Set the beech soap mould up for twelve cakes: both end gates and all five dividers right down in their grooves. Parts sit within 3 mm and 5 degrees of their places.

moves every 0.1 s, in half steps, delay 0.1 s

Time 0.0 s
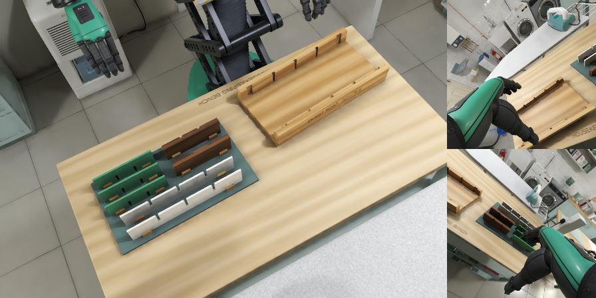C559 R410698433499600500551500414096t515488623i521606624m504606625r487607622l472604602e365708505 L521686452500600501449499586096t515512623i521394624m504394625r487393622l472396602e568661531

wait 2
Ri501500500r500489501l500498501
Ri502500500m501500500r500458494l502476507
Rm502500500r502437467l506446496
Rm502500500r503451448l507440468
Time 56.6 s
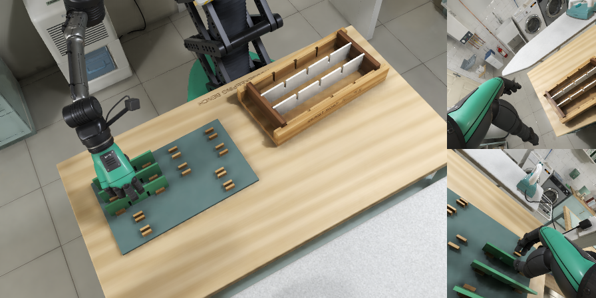C559 R419740364501600501548500412014t515532624i524561625m506561625r490540566l478540559e394689466 L565666488500600501449499586096t515512623i521394624m504394625r487393622l472396602e594664567

hold
hold
R500510500499500501500
R501522501
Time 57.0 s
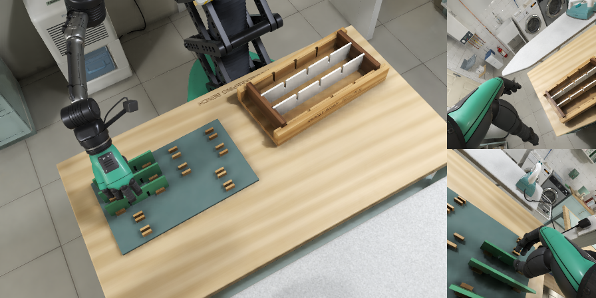C559 R419740364501600500547500412014t515532624i524561625m506561625r490540566l478540559e394689466 L565666488500600501449499586096t515512623i521394624m504394625r487393622l472396602e594664567

R501528501
R500528500t500503500i499498500m500497500
R500524500t500505500i499496500m500495500
R500518500t500505500i500496500m500495500
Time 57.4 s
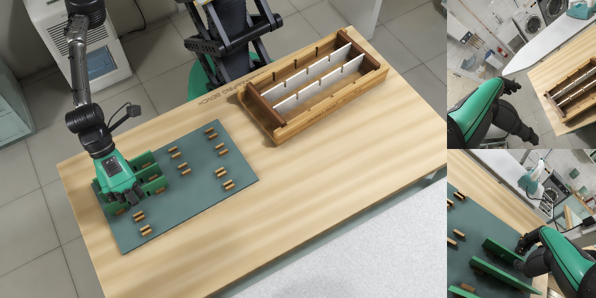C559 R419746364500600500548500412013t515533624i524561625m506560625r490540566l478540559e394691466 L565666488500600501449499586096t515512623i521394624m504394625r487393622l472396602e594664567

R500510500t500505500i500496500m500495500
Rt500505500i500496500m500495500
Rt500499500i500495500m500499500
Rt500499499i500495500
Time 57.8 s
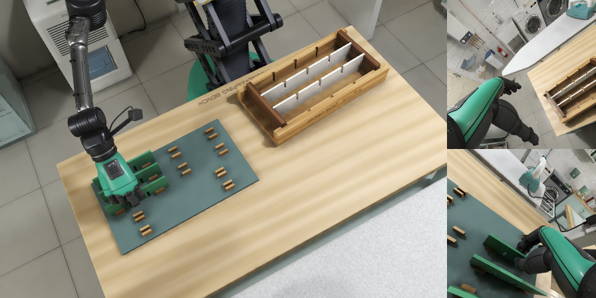C559 R419748364500600500548500412003t515538625i524556625m507555626r490540566l478540559e394691466 L565666488500600501449499586096t515512623i521394624m504394625r487393622l472396602e594664567

Rt500506498i500499499m500497498
Rt501513497i499499499m500495498r500501498l501500499
R500496500t502516495i499497498m499494497r500500497l501500497
R500478500i499495498m499493497r500500497
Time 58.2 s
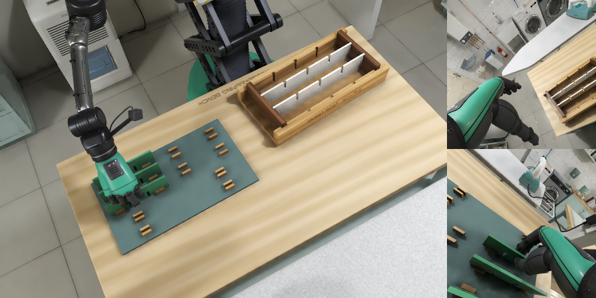C559 R419748364500600500548500412001t515538625i524554625m507554625r490540566l479540559e394691466 L565666488500600501449499586096t515512623i521394624m504394625r487393622l472396602e594664567

R500454500t501513496r500500497l500500498
R500424500t501512496r500500497l500500498
R504406504499498501500i498494498r500500497l500500498
R525416520499490501500e496470507 Le500500500
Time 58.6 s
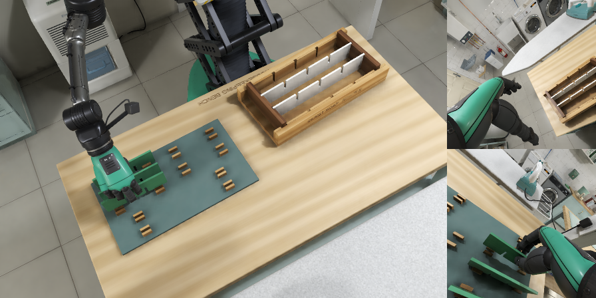C559 R419739363500600500547500412000t515539625i524555625m506554626r490540562l479540556e394689466 L565666488500600501449499586096t515512623i521394624m504394625r487393622l472396602e594664567

R548440537501482501500r500500497l500501498
R566468550501476501500
R580490558500470500500
R586500561500468500500r499501499l500501498
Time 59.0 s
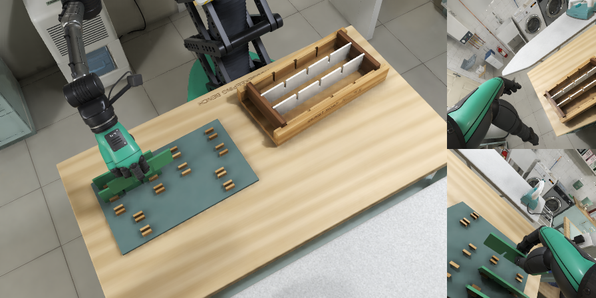C559 R428726370499600499558500418000t515539625i523555626m506554626r491540558l479541553e391685469 L565666488500600501449499586096t515512623i521394624m504394625r487393622l472396602e594664567

R586500564500468500500
R586500564500468500500e497498503
R586500564501468499500r500501499e501492501
R587500563500468497500
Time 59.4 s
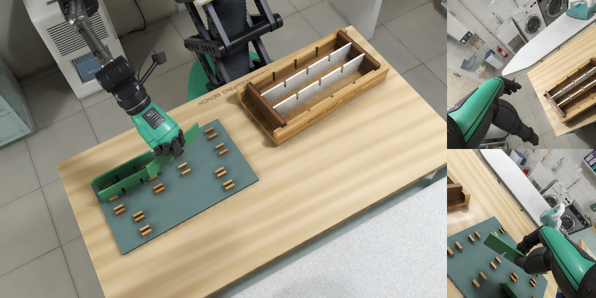C559 R447726383499600498576500434000t515539625i523555626m506554626r490541557l478542551e388686471 L565666488500600501449499586096t515512623i521394624m504394625r487393622l472396602e594664567

R586500561500468500500
R586500561500470500500r500502499
R587500563500468500500
R586500564500468500500e526486486
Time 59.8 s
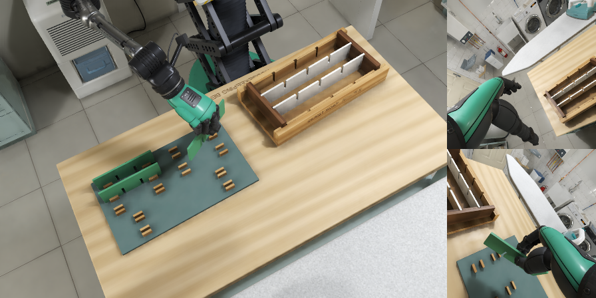C559 R467726396499600497589499454000t515539625i523555626m506554626r490542556l478542551e391685469 L565666488500600501449499586096t515512623i521394624m504394625r487393622l472396602e594664567

R586500564501468499500e530482485
R584498563500468497500
R584500563500470500500
R584500563500470500500
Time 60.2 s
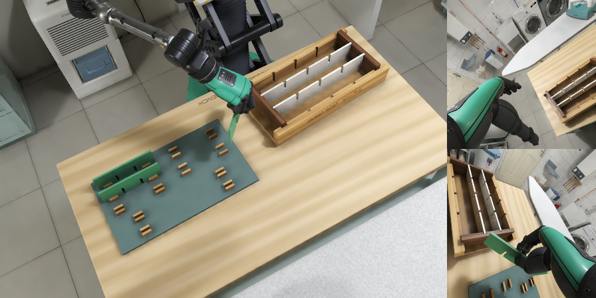C559 R486726409500600497597499477000t515539625i523555626m506554626r490543556l478542551e397682465 L565666488500600501449499586096t515512623i521394624m504394625r487393622l472396602e594664567

R586500561500468500500e548488481
R586500561500468500500e558486479
R584500563499470499500e558486482
R584500563500470497500e564492482
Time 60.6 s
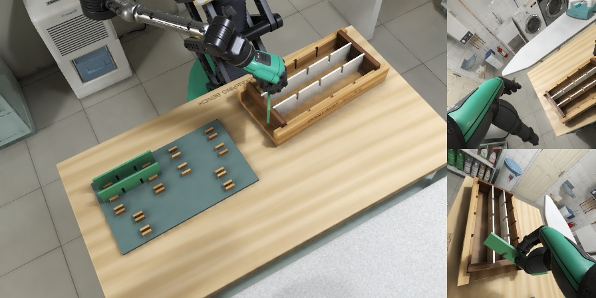C559 R505726423500600497600500501000t515539625i523555626m506554626r490543556l478542551e408679461 L565666488500600501449499586096t515512623i521394624m504394625r487393622l472396602e594664567

R584498563500468497500e568496483
R584500563500468500500e576496486
R586498561500470500500e581494491
R586500561499470499500
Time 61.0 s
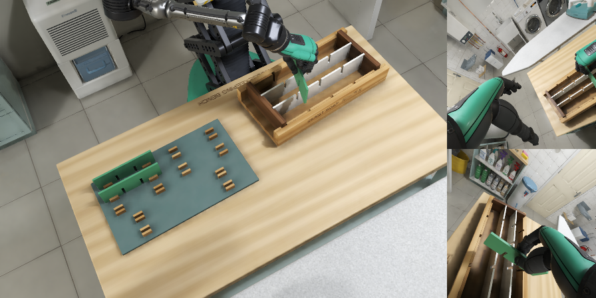C559 R525726436501600496597500525000t515539625i523555626m506554626r490543556l478542551e424677457 L565666488500600501449499586096t515512623i521394624m504394625r487393622l472396602e594664567

R582500560499470499500
R572502553500472500500
R562506546500478500500e564506507
R544508533500484497500e547500507
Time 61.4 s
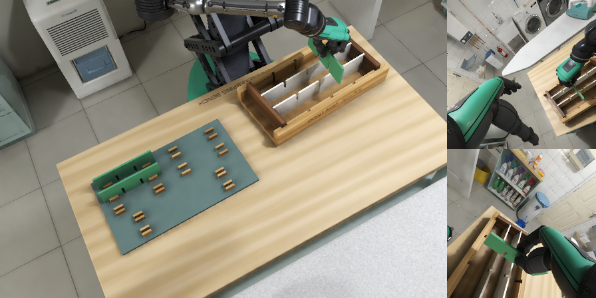C559 R543726448501600496589501546000t515539625i523555626m506554626r490543556l478542551e442679456 L565666488500600501449499586096t515512623i521394624m504394625r487393622l472396602e594664567

R525508520499490499500e527504504
R511506509
hold
R500498500501500499500
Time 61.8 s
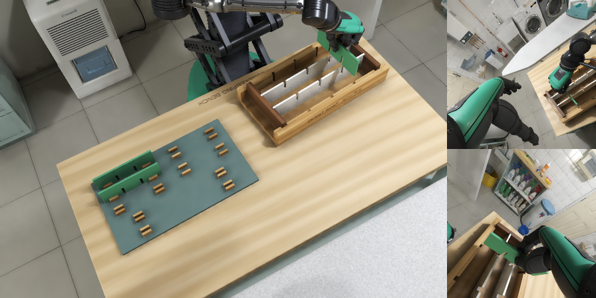C559 R550728453502600496585501553000t515539625i523555626m506554626r490543556l478542551e449680457 L565666488500600501449499586096t515512623i521394624m504394625r487393622l472396602e594665566

hold
R499500501
R496500501501496493500
R496502501503492489500
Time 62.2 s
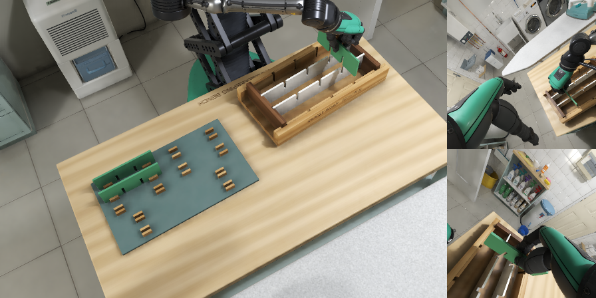C559 R550728453502600496585500553000t515539625i523555626m506554626r490543556l478542551e449680457 L565666488500600501449499586096t515512623i521394624m504394625r487393622l472396602e594665566

R496506501503494492500
R499510501
R500510500
R500510500
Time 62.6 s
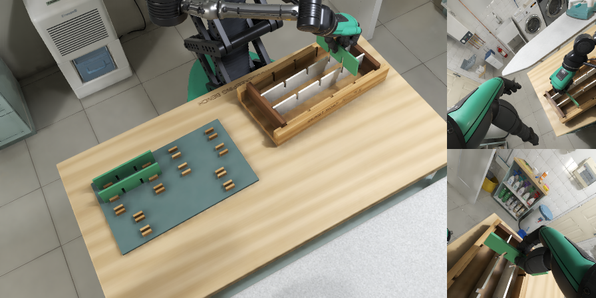C559 R549730453508600498582494557000t515539625i523555626m506554626r490543556l478542551e447683456 L565666488500600501449499586096t515512623i521394624m504394625r487393622l472396602e594665566

R500512500
R500512500t500511496m499492496
R500510500
R499510501
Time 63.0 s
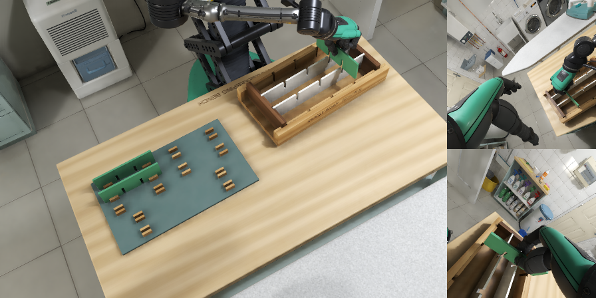C559 R550732453508600498582495557000t515539625i523555626m506554625r490543556l478542551e447684456 L565666488500600501449499586096t515512623i521394624m504394625r487393622l472396602e594665566

R499510501
R500510500
R500510500
R499510501
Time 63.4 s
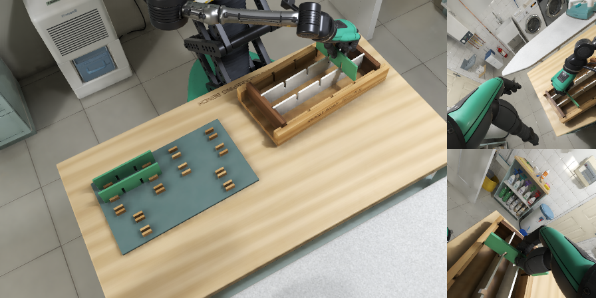C559 R550735453508600498582494556000t515538625i523554625m506553625r490543556l478542551e447685456 L565666488500600501449499586096t515512623i521394624m504394625r487393622l472396602e594665566

hold
R497502503
R499504501503500500500
R500508500504500501500
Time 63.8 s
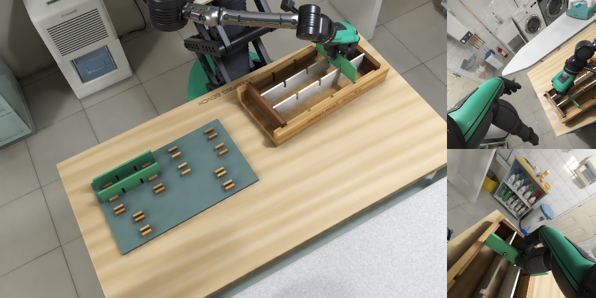C559 R549736453508600498582494557000t515538625i523554625m506553625r490543556l478542551e446686455 L565666488500600501449499586096t515512623i521394624m504394625r487393622l472396602e594665566

R501510499503500503500e510500501
R501508499503500503500e510500501
R501508499e508506500
R503512497501500501500e508508500
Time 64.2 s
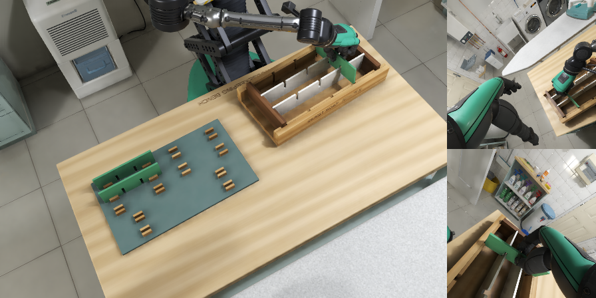C559 R549738453507600501582494556000t515538624i523554625m506553625r490543556l478542551e448687456 L565666488500600501449499586096t515512623i521394624m504394625r487393622l472396602e594664567

R500500500500500500500
R499498499
hold
hold
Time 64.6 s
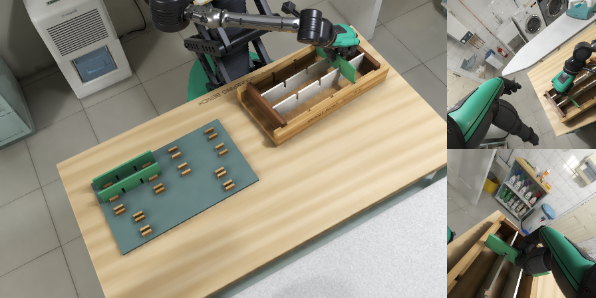C559 R549738453506600501582494556000t515538624i523554625m506553625r490543556l478542551e448687456 L565666488500600501449499586096t515512623i521394624m504394625r487393622l472396602e594665567

hold
hold
hold
R500500503499498499500
R497498506496498499500
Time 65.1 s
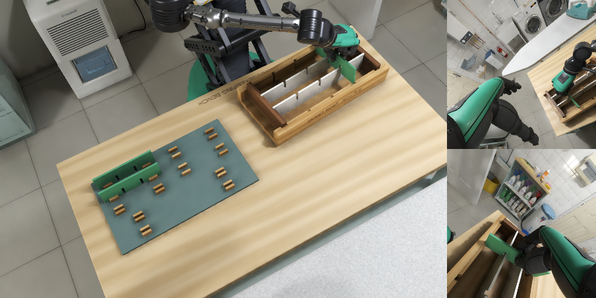C559 R549738453506600501582494556000t515538624i523554625m506553625r490543556l478542551e448687455 L565666488500600501449499586096t515512623i521394624m504394625r487393622l472396602e594664567

R499500504500498500500
R500504500506498503500
R503506497508500506500
R506510494511500509500
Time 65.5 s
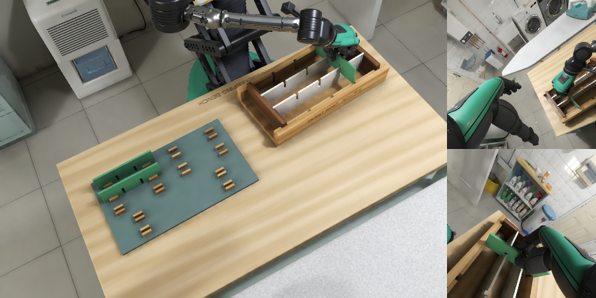C559 R549738454506600501581494558000t514538624i523554625m506553625r490543556l478542551e448687455 L565666488500600501449499586096t515512623i521394624m504394625r487393622l472396602e594664567

R504512493511500509500
R497500503493500496500m500494498
hold
hold
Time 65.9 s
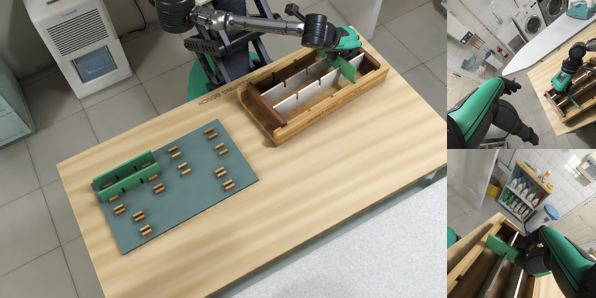C559 R549738454504600504582494557000t515538624i523554625m506553625r490543556l478542551e450688456 L565666488500600501449499586096t515512623i521394624m504394625r487393622l472396602e594664567

hold
hold
hold
R497498503497500500500
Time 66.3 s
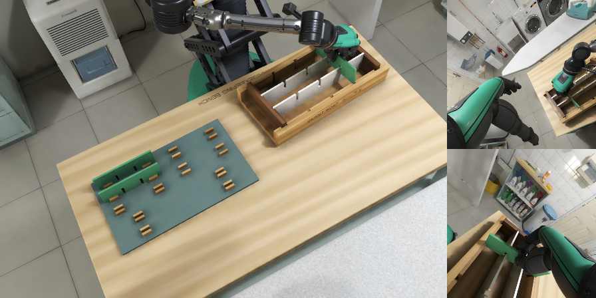C559 R549738454505600502582494558000t515538624i523554625m506553625r490543556l478542551e449688455 L565666488500600501449499586096t515512623i521394624m504394625r487393622l472396602e594664567

R496496507493500499500
R496498507
R499502504501500501500
R500504500506500506500
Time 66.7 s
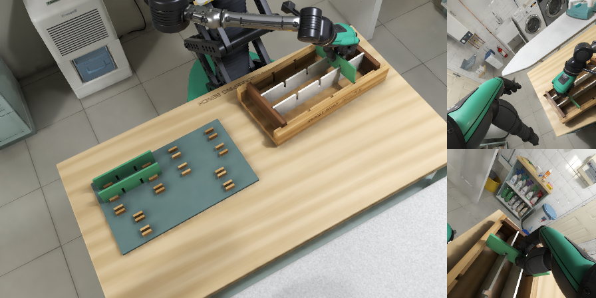C559 R549738454506600499582495558000t514538624i523554625m506553625r490543556l478542551e447687455 L565666488500600501449499586096t515512623i521394624m504394625r487393622l472396602e594664567

R503508497511498509500
R504508496514498509500
R503506497508500506500
hold
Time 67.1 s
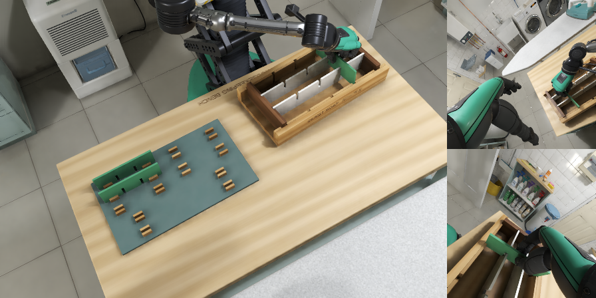C559 R550740453501600506582495558000t514538624i523554625m506553625r490543556l478542551e452689456 L565666488500600501449499586096t515512623i521394624m504394625r487393622l472396602e594664567

hold
hold
R500514500
R500528500501500501500
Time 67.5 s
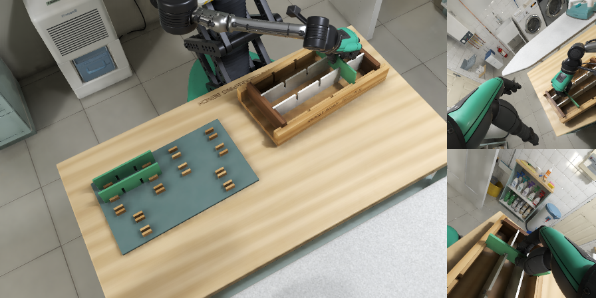C559 R550740453500600507582495557000t514538624i523554625m506553626r490543556l478542551e452690456 L565666488500600501449499586096t515512623i521394624m504394625r487393622l472396602e594664567

R500528500
R500520500t501509498i499495498m499495497e501500501
Rt500503499i500498499m500498499e499494501
R499502499t500499500i500501500m500501500
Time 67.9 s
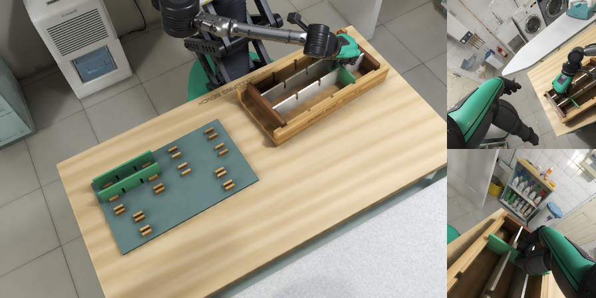C559 R550746453500600508582495557001t514538625i523554625m506553625r490543556l478542551e453692456 L565666488500600501449499586096t515512623i521394624m504394625r487393622l472396602e594664567

Ri500502500m500501500
Rt500498500i500502500m500502500
Rt500498500i500502500m500502500
R499498501t500495500i500505500m500507500r500499501l500499501
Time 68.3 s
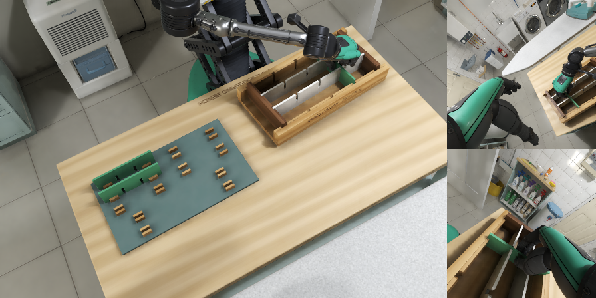C559 R550746453500600508582496557004t514536625i523556625m506555626r490543556l478542551e453692456 L565666488500600501449499586096t515512623i521394624m504394625r487393622l472396602e594664567

Rt500496500m500506500r500499502l500498504
Rm500504500r500498506l500499503
Rt501500500r500499504l501499505
hold
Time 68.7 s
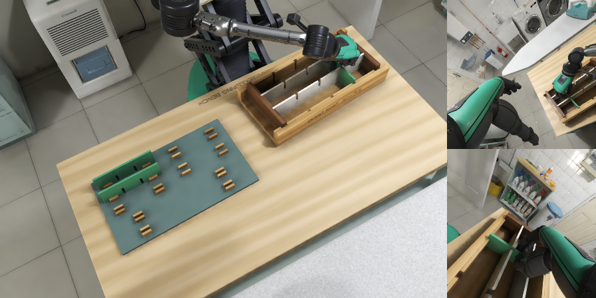C559 R550746453500600508582496557014t514532625i523561625m506562626r490541559l478540554e453691456 L565666488500600501449499586096t515512623i521394624m504394625r487393622l472396602e594664567

Rr500498503l501499504
Rr500498503l500500502
Rr500499503l500500502
hold
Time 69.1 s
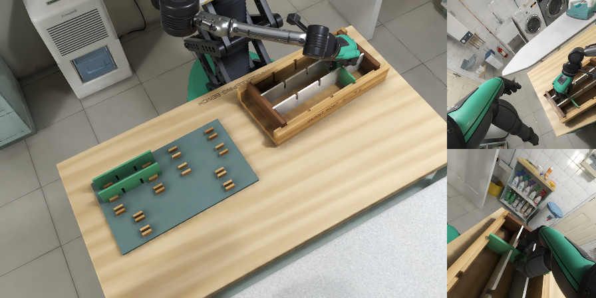C559 R550746453500600508582496557014t515532625i523561625m506562626r490539563l479539559e453691456 L565666488500600501449499586096t515512623i521394624m504394625r487393622l472396602e594664567

R500496500r500501501
R500478500r500501501
R496460499500502500500
R475452486499510501500
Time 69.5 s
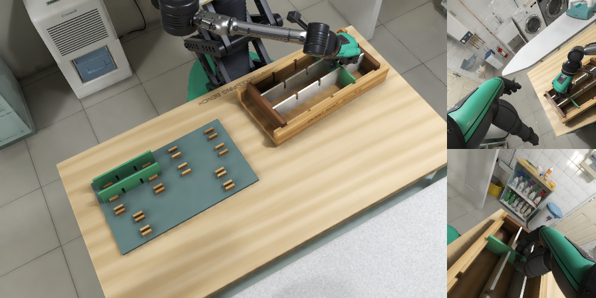C559 R550743453500600508582495557014t515532625i523561625m506562626r490540565l479539560e453691456 L565666488500600501449499586096t515512623i521394624m504394625r487393622l472396602e594664567

R452456471499516501500
R430472457499524501500
R415490449499530501500e408484492
R410498443499532501500e404484499
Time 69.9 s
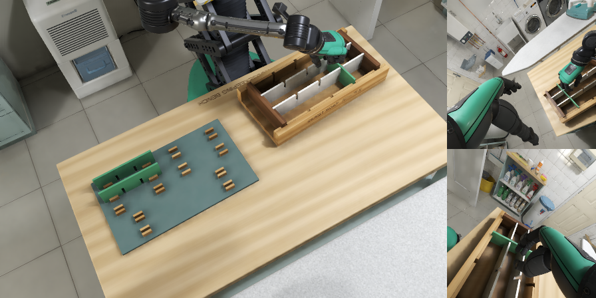C559 R538735446500600507590497544014t515533625i523561625m506562626r490540566l479539560e441686455 L565666488500600501449499586096t515512623i521394624m504394625r487393622l472396602e594664567

R410500446499532501500e405488506
R410500446500532503500
R410498446500532503500
R410498446500532503500
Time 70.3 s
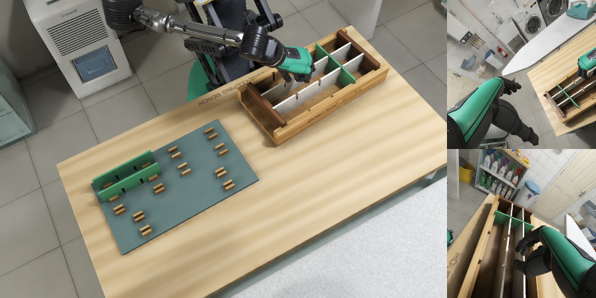C559 R518735434501600506598497521014t515533625i523561625m506562626r490540566l479539560e420684456 L565666488500600501449499586096t515512623i521394624m504394625r487393622l472396602e594665566

R411498444499532501500e429500522
R411498444499532501500e435498525
R413498446497532503500
R411500447499532504500
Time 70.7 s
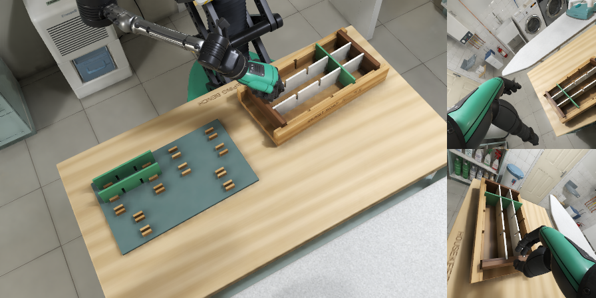C559 R498735423502600505600498496014t515533625i523561625m506562626r490540566l479539560e404685461 L565666488500600501449499586096t515512623i521394624m504394625r487393622l472396602e594664567

R410500446500532503500
R411498444499532501500
R411498444499532501500
R411498444497532503500
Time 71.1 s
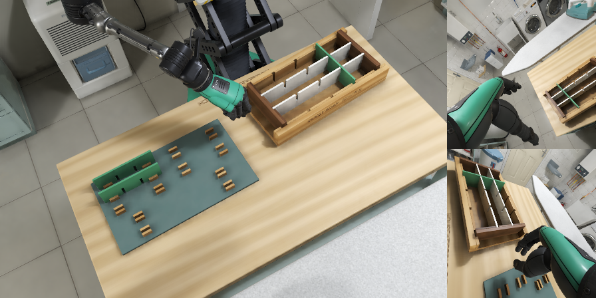C559 R478735411502600504596499472014t515533625i523561625m506562626r490540566l479539560e392688468 L565666488500600501449499586096t515512623i521394624m504394625r487393622l472396602e594664567

R411498444497532503500
R411498444499532501500
R413498446499532501500e476504518
R411498444499532501500e482502515
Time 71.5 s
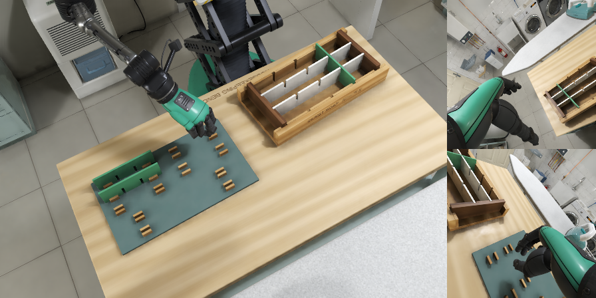C559 R457735399502600502586500449014t515533625i523561625m506562626r490540566l479539560e384691473 L565666488500600501449499586096t515512623i521394624m504394625r487393622l472396602e594664567

R411496444499532501500e486504511
R410500446499532504500e489506508
R413500446497532503500e494504506
R413500446497530503500e497500503
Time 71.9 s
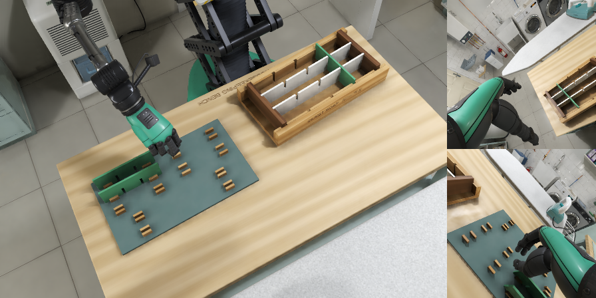C559 R438735388501600501571500430014t515533625i523561625m506562626r490540566l479539560e381692476 L565666488500600501449499586096t515512623i521394624m504394625r487393622l472396602e594664567

R414502447499530501500
R423512453499528501500
R434520459499526501500
R452520469499518501500
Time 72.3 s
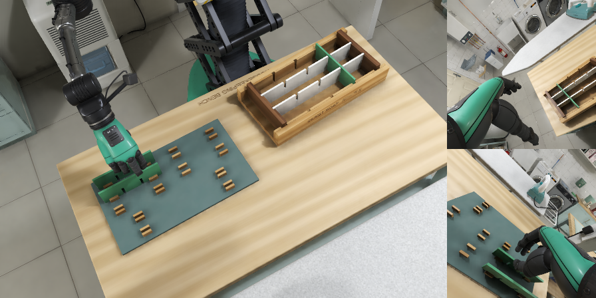C559 R419737377501600500554500416014t515533625i523561625m506562626r490540566l479539560e381692476 L565666488500600501449499586096t515512623i521394624m504394625r487393622l472396602e594664567

R469514480499512501500
R486508491
hold
hold
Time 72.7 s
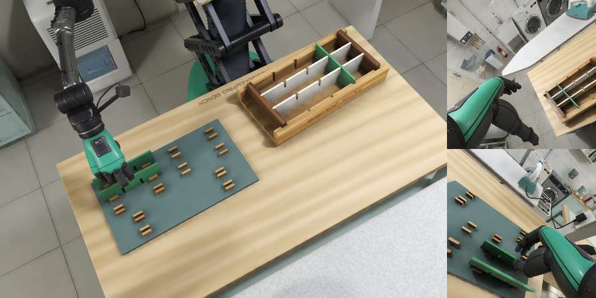C559 R413740373500600500547500412014t515533625i523561625m506562626r490540566l479539560e382692475 L565666488500600501449499586096t515512623i521394624m504394625r487393622l472396602e594664567

hold
hold
R501510499
R501524496
R501532496
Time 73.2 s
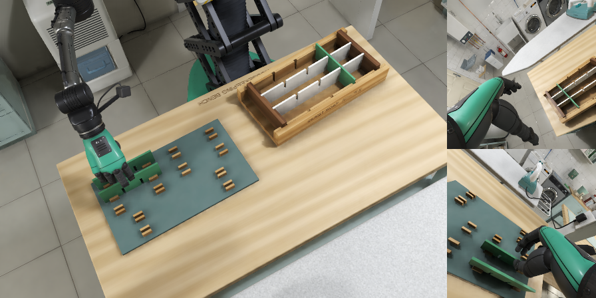C559 R413740373500600500547500412014t515533625i523561625m506562626r490540566l479539560e383692475 L565666488500600501449499586096t515512623i521394624m504394625r487393622l472396602e594664567

R501532499t500504500i500497500m500496500
R500526500t500506500i500495500m500494500
R501520501t500506500i500495500m500494500
R501510501t500506500i500494500m500494500
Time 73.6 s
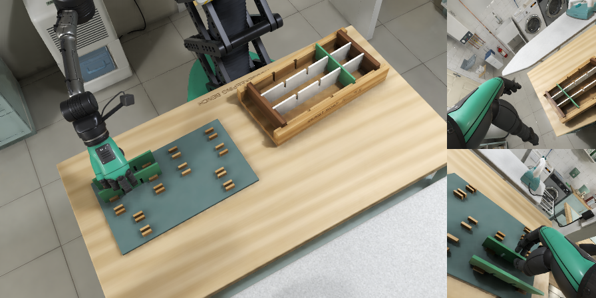C559 R414747373500600500548500412008t515536625i524559626m506558626r490540566l479539560e383694474 L565666488500600501449499586096t515512623i521394624m504394625r487393622l472396602e594664567

Rt500506500i500494500m500494500
Rt500503499i500497500m500498499
Rt501509497i499498499m500497498l500500499
Rt501513495i499497498m499496497r500500497l500500497
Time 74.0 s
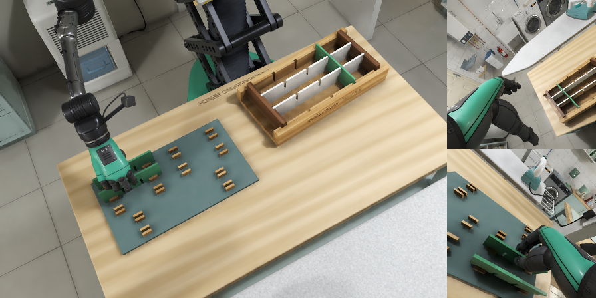C559 R414748373500600500548500412002t515538626i524554626m506554627r490540566l479539560e383694474 L565666488500600501449499586096t515512623i521394624m504394625r487393622l472396602e594664567

Rt502515494i499495497m499494496l501500497
R500496500t501513495r500500497
R500478500r500500497l501501498
R500454500m500493497l501501498
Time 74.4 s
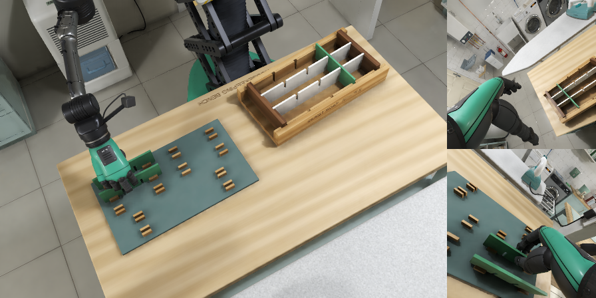C559 R414748373500600500548500412000t515540624i524555625m506555625r490540563l479539557e383694474 L565666488500600501449499586096t515512623i521394624m504394625r487393622l472396602e594664567

R499424501r500500497l500500498
R504406504499498501500i498494498r500500497l500500498e503476500 Le500502500
R530420519499488501500
R558444536500476500500r500501498l500501498
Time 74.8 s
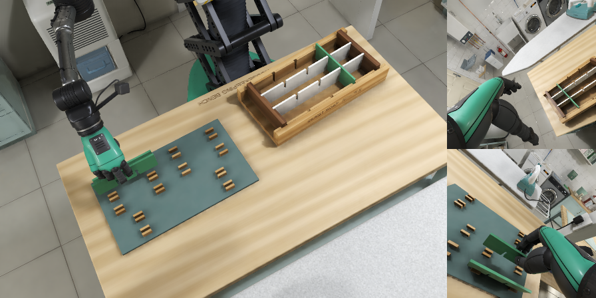C559 R414734373500600499548499412000t515540624i524555625m507555626r490540559l479540554e383691475 L565666488500600501449499586096t515512623i521394624m504394625r487393622l472396602e594664567

R576474549500470500500
R587492554500466500500
R590500557500464500500r499501499l500501499
R592500559500462500500
